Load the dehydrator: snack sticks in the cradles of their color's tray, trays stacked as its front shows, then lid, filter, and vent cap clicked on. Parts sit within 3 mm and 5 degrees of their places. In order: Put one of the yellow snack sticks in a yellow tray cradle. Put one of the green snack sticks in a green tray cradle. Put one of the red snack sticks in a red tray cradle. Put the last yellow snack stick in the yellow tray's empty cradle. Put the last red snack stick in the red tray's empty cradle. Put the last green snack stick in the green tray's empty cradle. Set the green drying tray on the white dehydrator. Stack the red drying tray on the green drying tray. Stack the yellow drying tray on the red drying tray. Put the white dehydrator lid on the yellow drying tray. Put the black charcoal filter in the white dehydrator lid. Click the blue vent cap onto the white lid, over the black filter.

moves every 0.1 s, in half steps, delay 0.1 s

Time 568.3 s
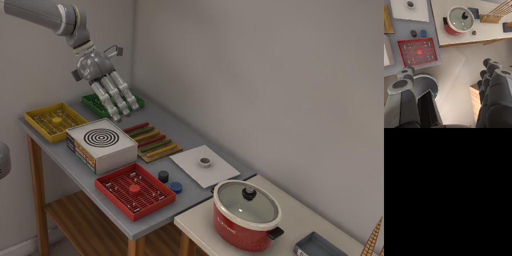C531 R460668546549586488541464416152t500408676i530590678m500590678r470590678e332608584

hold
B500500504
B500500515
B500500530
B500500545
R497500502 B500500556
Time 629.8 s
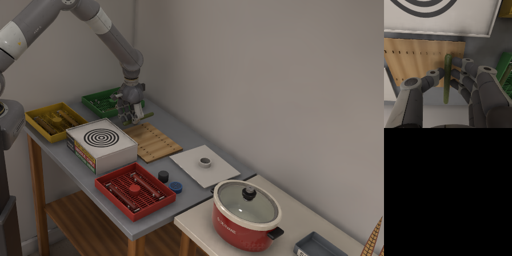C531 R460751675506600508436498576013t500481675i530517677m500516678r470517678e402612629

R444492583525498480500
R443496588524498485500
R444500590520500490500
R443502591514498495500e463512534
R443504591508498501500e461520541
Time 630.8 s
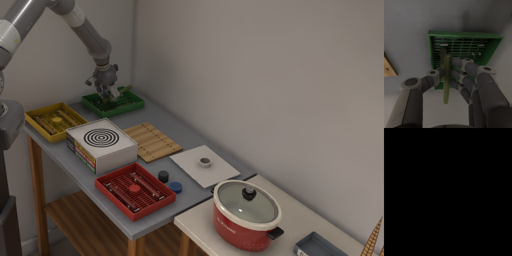C531 R429751725511595531434484573012t500481675i530517677m500516678r470516678e382615644

R457512581493494532500
R463514571492494533500
R474514553493496527500
R483512535494496519500
R492506516498498511500
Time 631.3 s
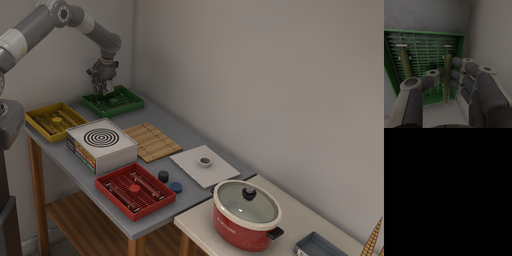C531 R418755744484596523437472572012t500481675i530517677m500516678r470516678e388636653

R498502504
hold
R502500499500500500500
hold
hold
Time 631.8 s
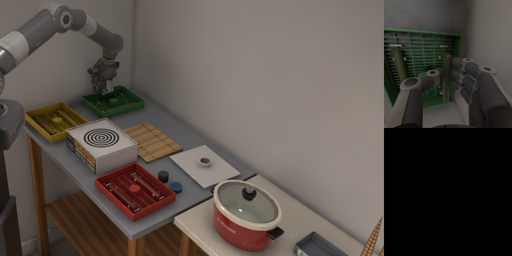C531 R417755745481596522437471572012t500481675i530517677m500516678r470516678e390641654

R498518497
R495534496
R496538498
R500528500
R502524499
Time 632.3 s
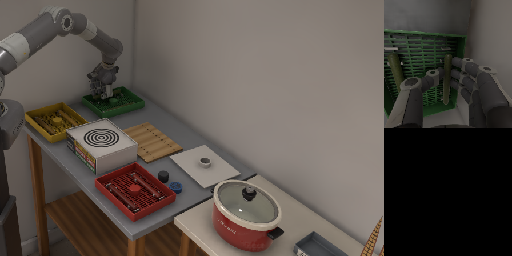C531 R417762745481596522437471572012t500481675i530517677m500516678r470516678e390644654

R500518500t500504498m500497499r500498499
Rt500501500i500499500m500499500r500499500
Rt500499500i500501500m500501500r500501500
Rt500498500i500503500m500502500r500503500
R500498500t500497500i500503500m500503500r500503500
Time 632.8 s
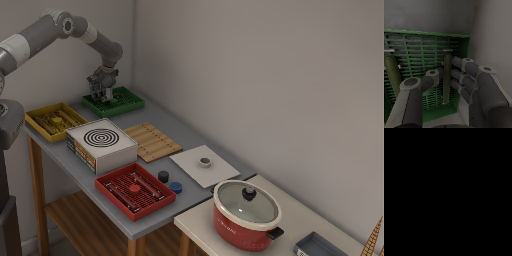C531 R417765745481596522437471572014t500479675i530517678m500517678r470517678e391647655

R500498500t500498500i500503500m500504500r500504500
Rt500498500i500503500
Rt500498500
Rm500502500
R500496500r500501500
R500478500
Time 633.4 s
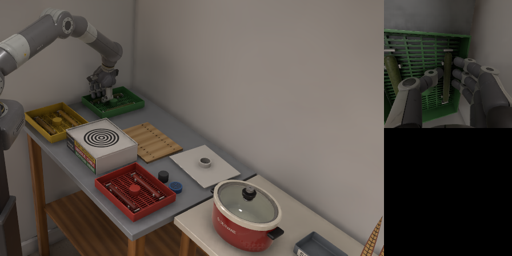C531 R417765745481596522437471572022t500476675i530521677m500521678r470521678e391647655

R504460499499500498500
R516452495497502490500
R529458489496502481500
R548468485486502478500
R563478484477502482500
